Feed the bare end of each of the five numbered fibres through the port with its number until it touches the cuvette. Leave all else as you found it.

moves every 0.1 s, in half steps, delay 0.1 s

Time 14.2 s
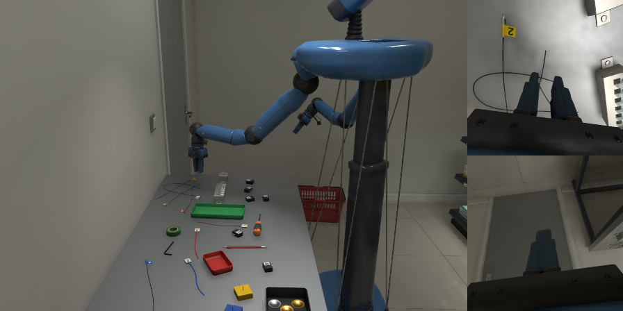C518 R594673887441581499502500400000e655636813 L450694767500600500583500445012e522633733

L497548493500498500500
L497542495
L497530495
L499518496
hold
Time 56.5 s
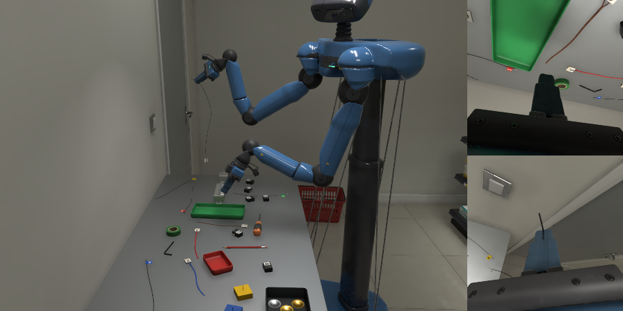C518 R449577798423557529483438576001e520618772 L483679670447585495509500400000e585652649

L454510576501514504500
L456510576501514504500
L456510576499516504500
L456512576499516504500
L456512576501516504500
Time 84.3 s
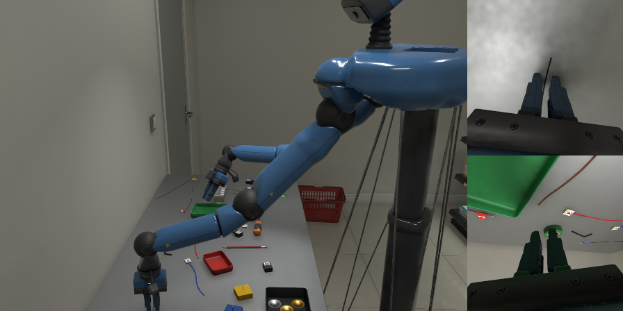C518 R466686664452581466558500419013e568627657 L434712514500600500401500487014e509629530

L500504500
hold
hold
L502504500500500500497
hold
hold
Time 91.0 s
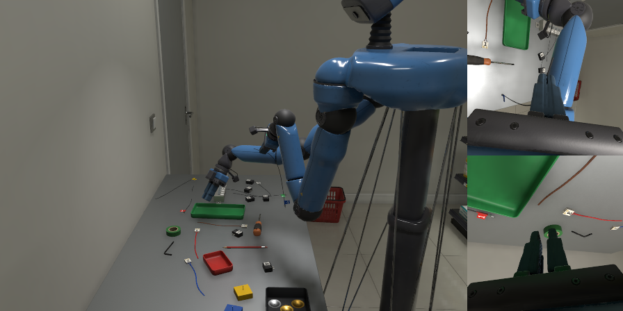C518 R466686664452581466558500419013e568627657 L527626647472572564516438577000e561652570

hold
hold
hold
hold
hold
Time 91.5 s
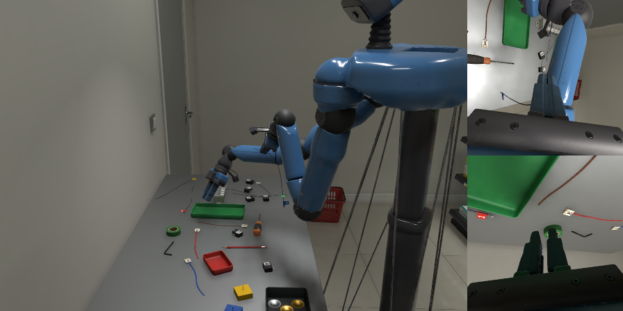C518 R466686664452581466558500419013e568627657 L527626647472572564516438577000e561652570

B501498500
B504491500
B507482500
B511472501
B514464501
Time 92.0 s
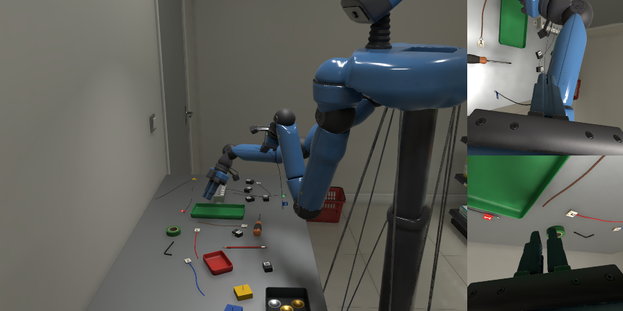C518 R467686670452581466558500419013e569627664 L528626653472571564516437576000e562652578

B517457500
B519451500
B522445501
B523441501
B524439501
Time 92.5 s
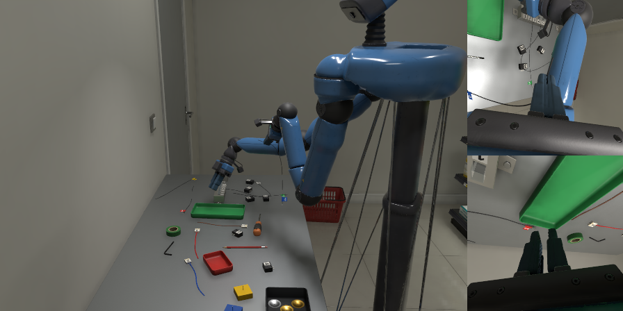C518 R473686700452581466558500419013e575627693 L534626683472572564516438577000e568652607

B525438501
B525438501
B524439500
B523441500
B521446501
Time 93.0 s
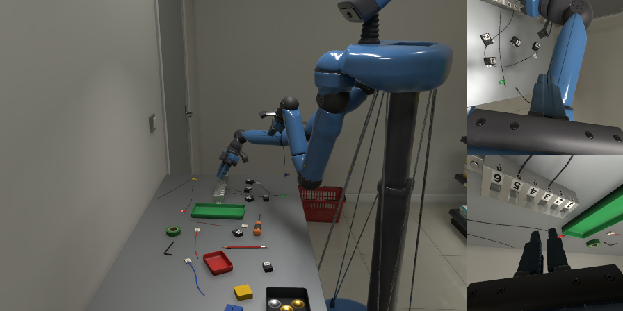C518 R480687736452581465559500419013e582627729 L541626719472572564515438577000e575652643

B519451501
B517458500
B514465500
B511473501
B507481501
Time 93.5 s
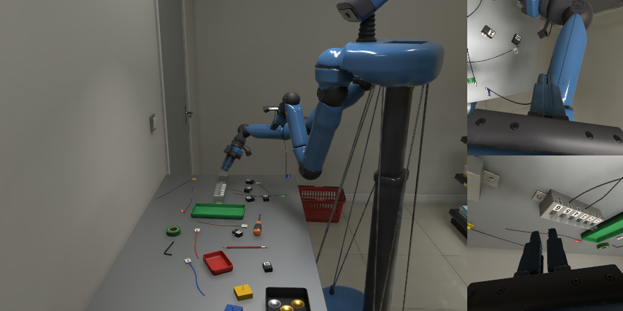C518 R484687758452581465559499419013e586627749 L546626741472572564515438577000e579652663

B504491500
hold
hold
hold
hold
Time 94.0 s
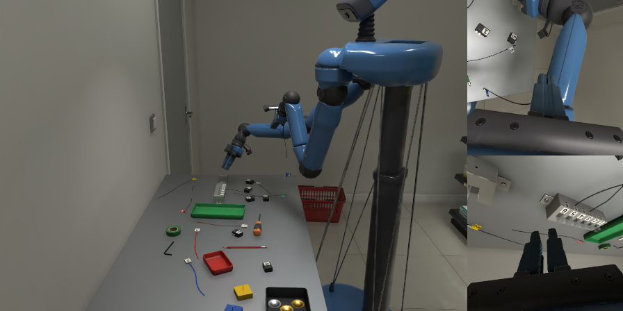C518 R484686760453581465559500419013e587627754 L546626744472572564515438577000e580652668

hold
hold
hold
hold
hold
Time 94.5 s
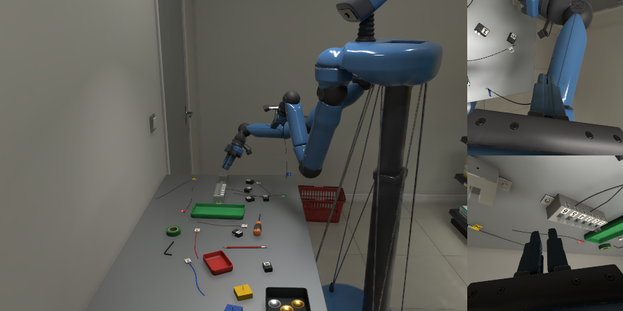C518 R485686761452581465559500419013e587627754 L546626745472572564515438577000e580652668

hold
hold
hold
hold
hold
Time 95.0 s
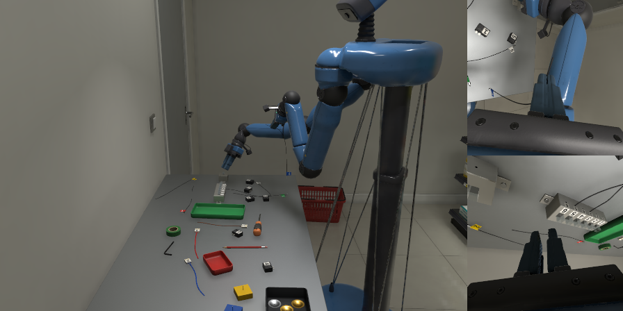C518 R485686761452581465559500419013e587627754 L546626744472572564515438577000e580652668

hold
hold
hold
hold
L502510498498500500500
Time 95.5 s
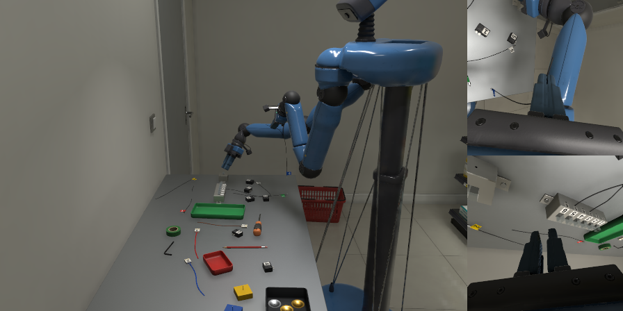C518 R485686761452581465559500419013e587627754 L546626744472572564515438577000e580652668

L505526495494498497500
L507548491489498494500
L508566489487498492500
L500578486485496492500
L489582482483496491500
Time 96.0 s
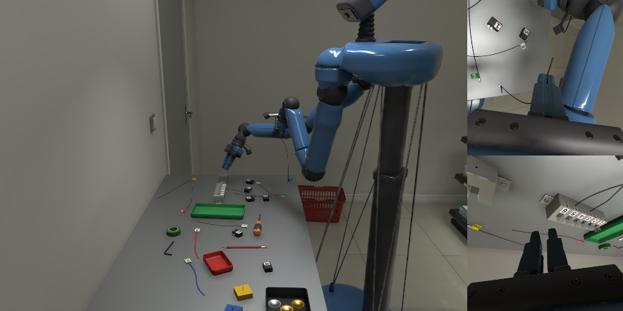C518 R485686761452581465559500419013e587627754 L547638742474578557511444582000e583654663

L466576483483496495500
L446566482480496497500
L430558483480496499500
L422556484480498499500
L421558486480498499500
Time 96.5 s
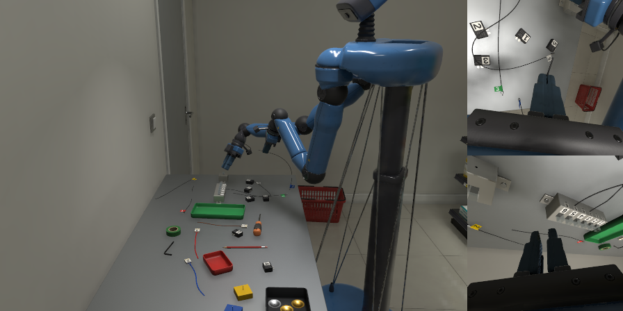C518 R485686761452581465559500419013e587627754 L532659737476589539506461592000e581654659

L425560490480498497500
L428564493481498495500
L430568493483498493500
L436572496485498492500
L441574499485500492500
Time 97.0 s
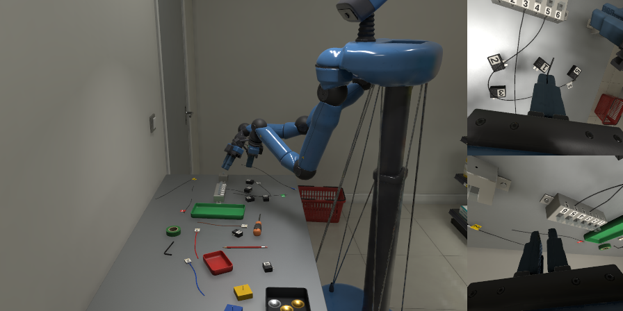C518 R485686761452581465559500419013e587627754 L512678735481596523503477597000e572651665

L447578500485500492500
L456580499485500490500
L470578499485500490500
L480570499487500490500
L488556498487500490500
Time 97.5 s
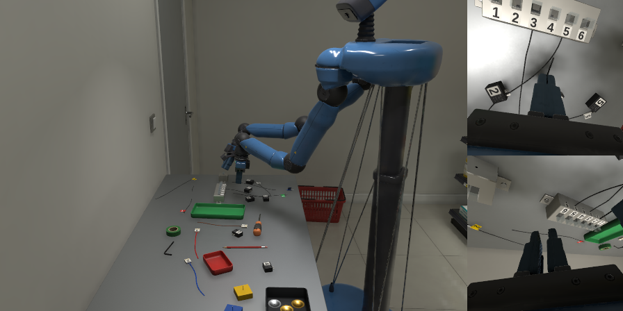C518 R484686761452581465559500419013e587627754 L501700735491599509501491600000e562646672

L492542499488500488500
L496528499489500490500
L500514498491500493500
L502506498495500495500
hold
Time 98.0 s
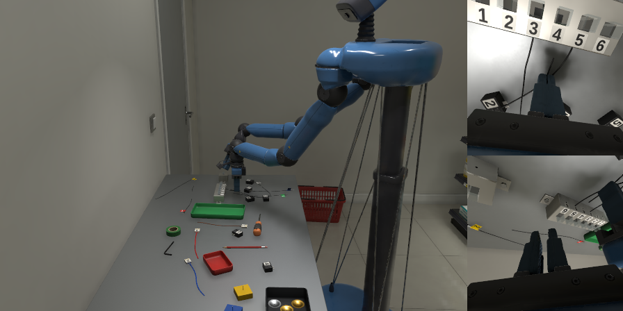C518 R484686761452581465559500419013e587627754 L500707735500600500501500600000e557641677

hold
hold
hold
hold
L502498500
hold
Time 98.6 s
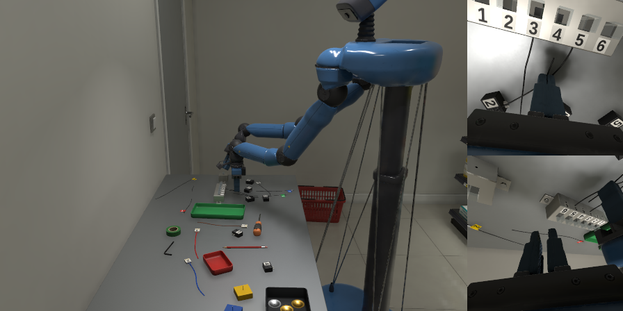C518 R485686761452581465559500419013e587627754 L500707735500600500501500600000e556641678

hold
L500500500
hold
hold
L494496499500498500500
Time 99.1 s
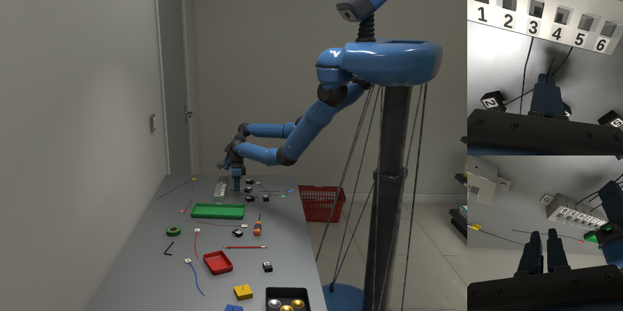C518 R485686761452581465559500419013e587627754 L500707735500600500501500600000e556641678

L488494498500494500500
L484498498500490500500
L484500498500490500500
L490500498500494500500
hold
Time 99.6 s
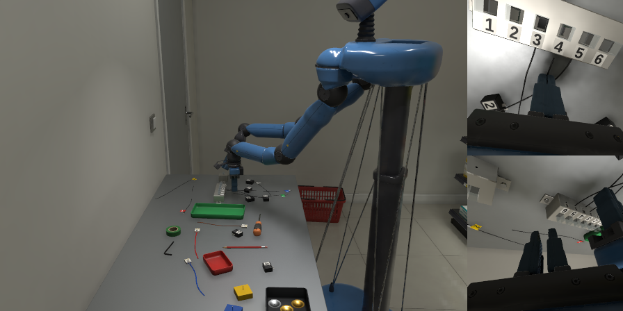C518 R484686761452581465559500419013e587627754 L497707734500600500494500600000e554639679

hold
hold
hold
hold
L496500499
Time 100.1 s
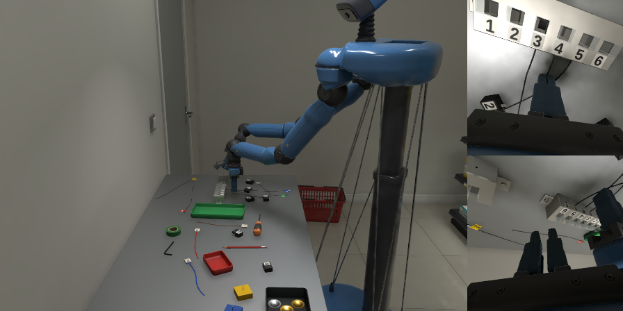C518 R485686761452581465559500419013e587627754 L497707734500600500494500600000e554639679

L494502499
hold
L498500498
hold
hold
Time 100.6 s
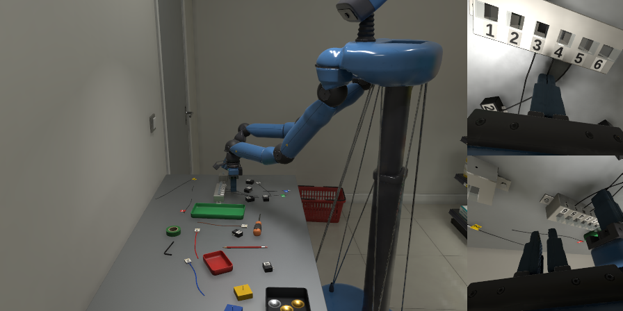C518 R485686761452581465559500419013e587627754 L496707734500600500494500600000e553639679

L498500502
L496500501
L496498501
L496498499
L496498499
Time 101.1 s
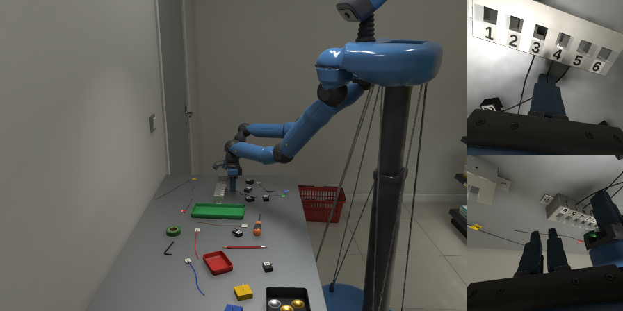C518 R485686761452581465559500419013e587627754 L495707734500600500494500600000e552638679

hold
hold
hold
L498500500
L494500501
L490500500
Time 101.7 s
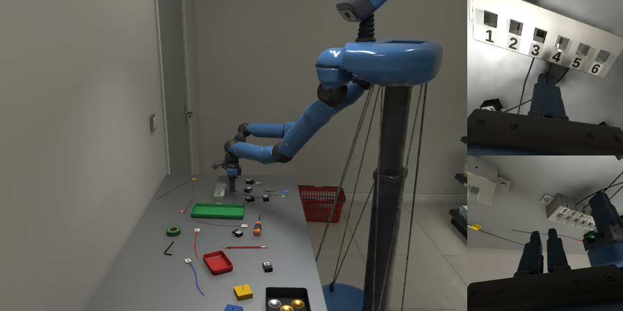C518 R485686761452581465559500419013e587627754 L494707734500600500494500600000e552638679

L490500500
L490500500
L490498500
L490498500
L492500501
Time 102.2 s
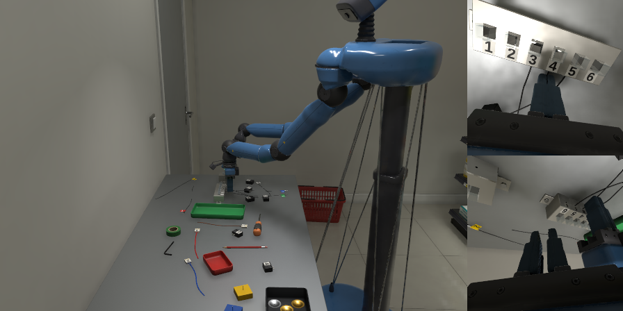C518 R485686761452581465559500419013e587627754 L491707734500600500494500600000e549636681

hold
hold
hold
L496500499
hold
hold
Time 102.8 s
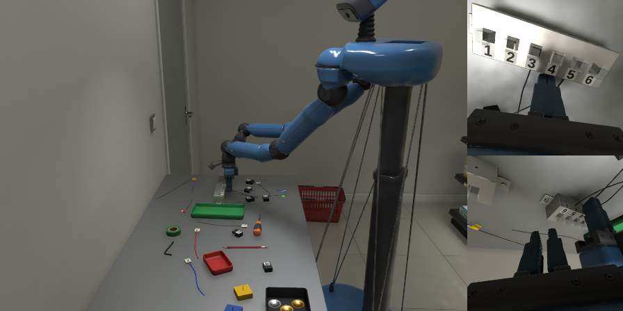C518 R485686761452581465559500419013e587627754 L491707734500600500494500600000e548634681

hold
L498498502
hold
L498498500500500500513
hold
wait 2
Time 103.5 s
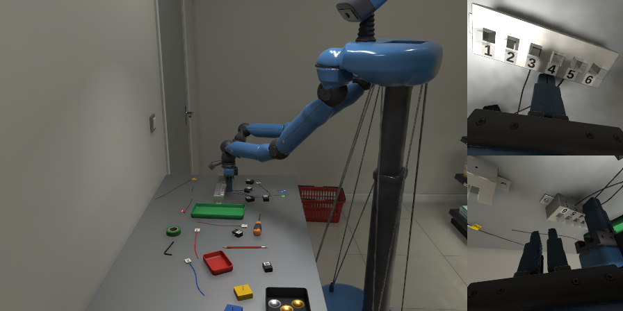C518 R485686761452581465559500419013e587627754 L491707734501600500494500600005e548634681

hold
hold
hold
hold
hold
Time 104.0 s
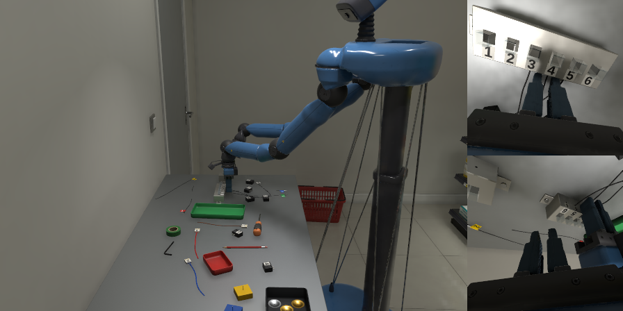C518 R485686761452581465559500419013e587627754 L490707734500600500494500600013e548634681

L502500500500506500500
L502502500500512500500
hold
hold
hold
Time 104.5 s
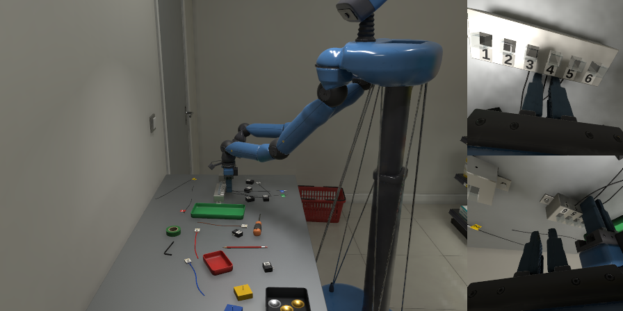C518 R485686761452581465559500419013e587627754 L491707735500600500499500600013e548634681

L500500498502500500497
hold
hold
L500498500500500500497
hold
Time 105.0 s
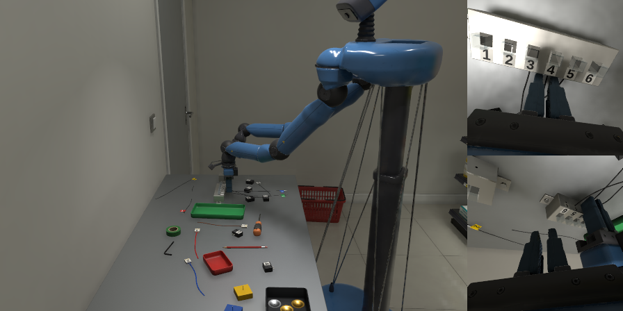C518 R485686761452581465559500419013e587627754 L490707734500600500499500600006e548635681

L502500500500500500497
L502500500
hold
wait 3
L498500500
hold
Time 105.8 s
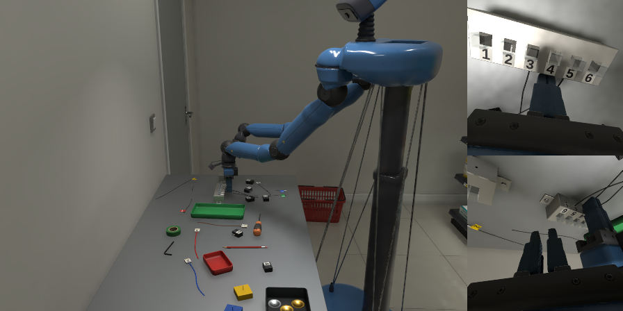C518 R485686761452581465559500419013e587627754 L490707735500600500500500600001e548635681

L498498500
L496498499
hold
hold
hold
hold
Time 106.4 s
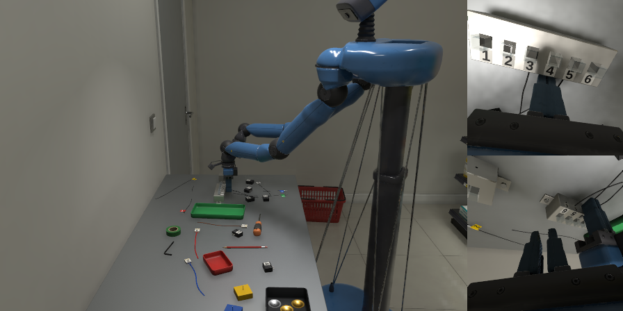C518 R485686761452581465559500419013e587627754 L490707735501600500500500600001e548634681

L500500500
hold
L500500500500500502512
hold
hold
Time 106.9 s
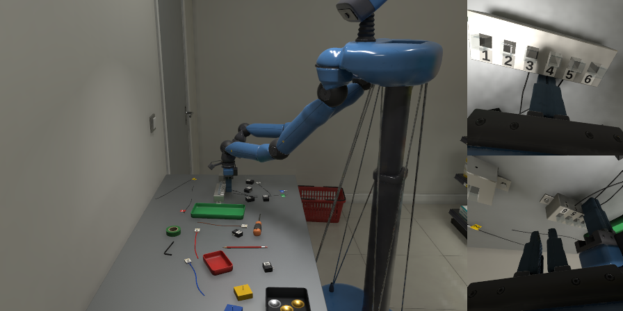C518 R485686761452581465559500419013e587627754 L490707735500600500500500600001e548635681

hold
hold
hold
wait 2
L500494500
L500488500
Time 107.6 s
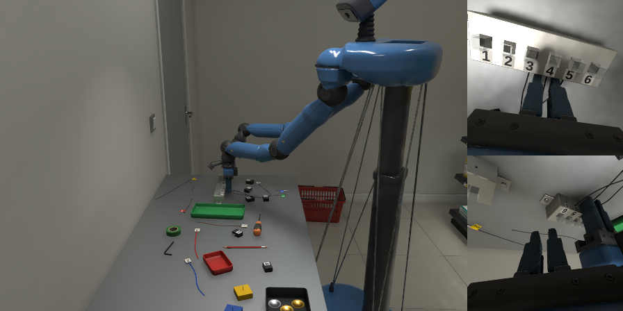C518 R485686761452581465559500419013e587627754 L490707735500600500499500600013e548635681

L502474498
L507460497
L510448498500496500500
L513442494498490498503
L504448486498474498500
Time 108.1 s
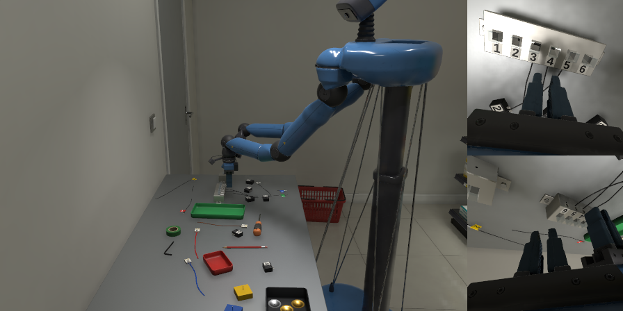C518 R485686761452581465559500419013e587627754 L491697734500600500497500600013e551637679

L493460479500456500507
L480478471500436500500
L471492463500422500506
L465496462500416500500
L464498460500412500504
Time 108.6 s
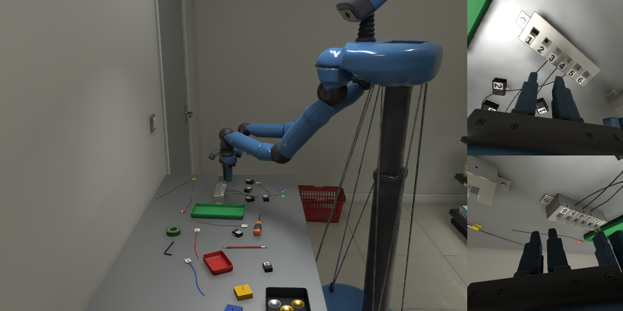C518 R485686761452581465559500419013e587627754 L487690727500600500445499584025e549638676

L464498460500412500500
L466500460500412500504
L466500460500412500500
L466500458500412500500
L466498456500412500500
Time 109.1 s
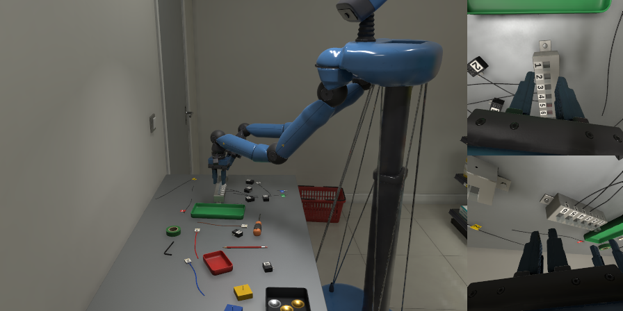C518 R485686761452581465559500419013e587627754 L477690716500600500401500515033e544636672

L468498457500412500500
L471498455500412500500
L473498453500412500500
L473498451500412500500
L473500451500412500500
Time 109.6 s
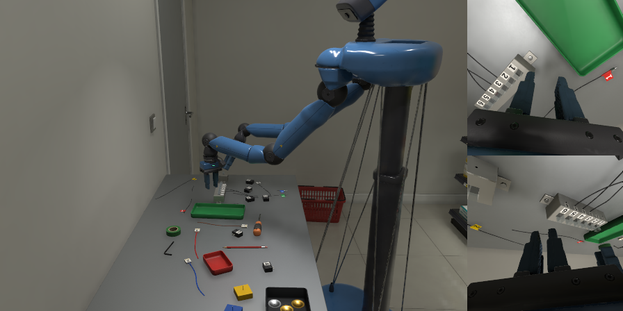C518 R485686761452581465559500419013e587627754 L469689703500600500423500436033e540636667

L473500451500412500500
L473498451500412500500
L473498451500412500500
L475498452500412500500
L477498452500414500500
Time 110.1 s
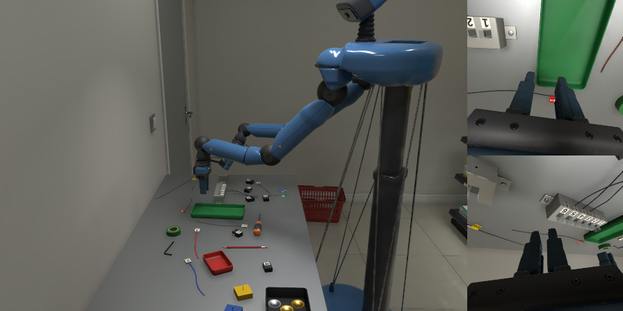C518 R485686761452581465559500419013e587627754 L461689690500600500497500400033e536634661

L479498450500414500500
L482498449500412500500
L484500447500412500500
L484500445500412500500
L482498447500412500500
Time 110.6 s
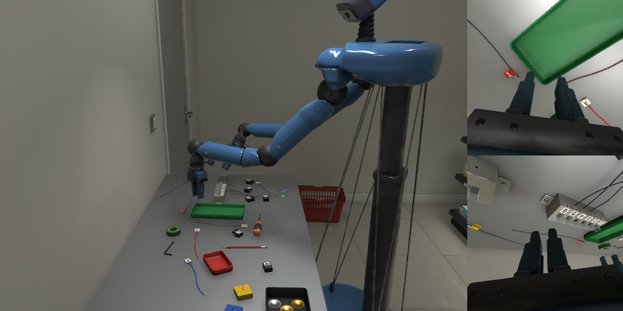C518 R485686761452581465559500419013e587627754 L456689676500600500572500431033e533633655

L482498447498412500500
L484498449498414500500
L485498453500422500500
L488500460500434500500
L492500470500452500500
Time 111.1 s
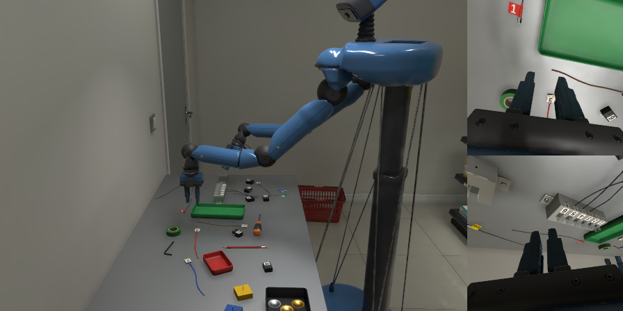C518 R485686761452581465559500419013e587627754 L451689662500600500600500503033e529631650

L495498483500470502500
L497498491500486502500
hold
hold
hold
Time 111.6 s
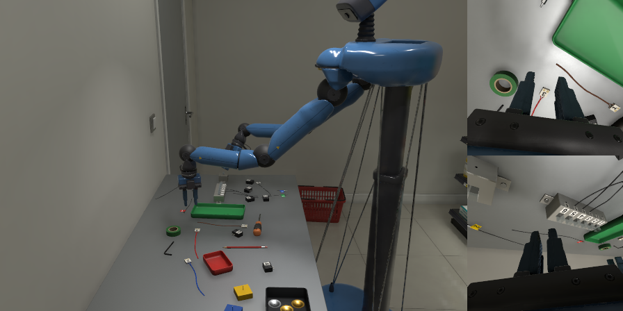C518 R485686761452581465559500419013e587627754 L450689658500600500597500522033e529631649

B501499499
B504496496
B509492491
B514489487
B519485483
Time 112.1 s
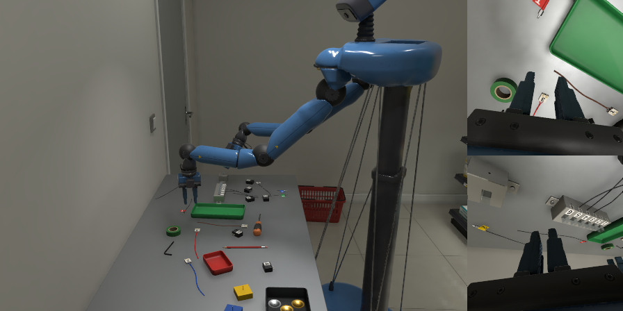C518 R486686768452581467557500418013e587627760 L448689667500600501598500520033e527631656

B522482479
B525479476
B527477474
B528476473
B529476472
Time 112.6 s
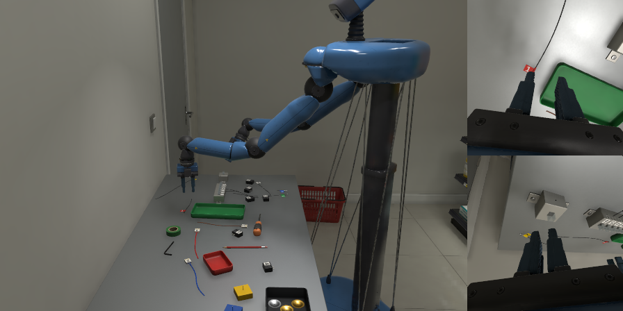C518 R489686800449581471549500413013e591627782 L443689703500600500599500511033e521631684

B529476472
B528476473
B527477474
B525479476
B522482479
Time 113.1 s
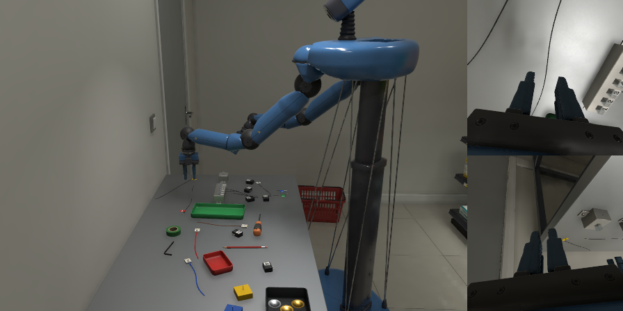C518 R498687834446581476540500408013e596627805 L441689742500600500600500500033e517631715

B518485483
B513489487
B509493491
B505497496
hold
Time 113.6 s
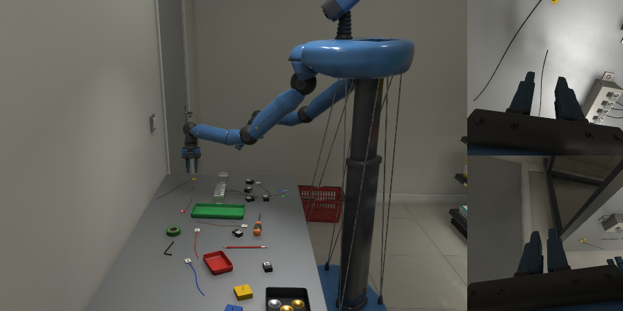C518 R502687848445581478536500407013e599627815 L442689759500600500600500496033e516631728

hold
hold
hold
hold
L500502500500500500497
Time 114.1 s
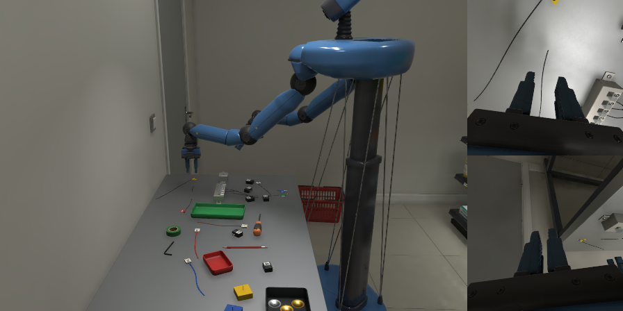C518 R502686848445581479536500407013e599627815 L442689758500600500600500496033e516631728

L500508498
L501518496
L501530494
L499542494500502500497
L499550494
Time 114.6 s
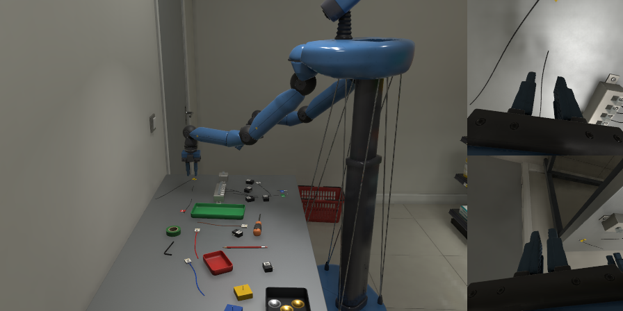C518 R502686848445581479536500407013e599627815 L442696757500600500600500495027e516631727

L499548494500500500497
L499542494
L499530496500500502497
L501518496
hold
